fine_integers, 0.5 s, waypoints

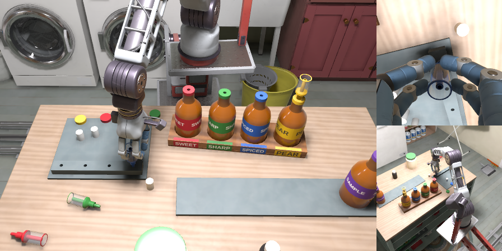R 849 -233 111, -1 -1 -100, 96 -29 0, 5, tips 18 -12 144, 18 9 143, -18 22 147, -18 -22 147. Base. Camera 1468 -141 862, -68 6 -73, 8 100 1
84910,-23320,11076,25221,18712,-123,493,1834,-1199,14391,1842,894,14299,-1842,2161,14674,-1842,-2151,14675,0,0,0

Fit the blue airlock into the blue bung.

83326,-17329,17111,25228,18718,-130,2145,1834,-1860,14654,1842,1906,14708,-1842,1552,14589,-1842,-1646,14625,3,17,1
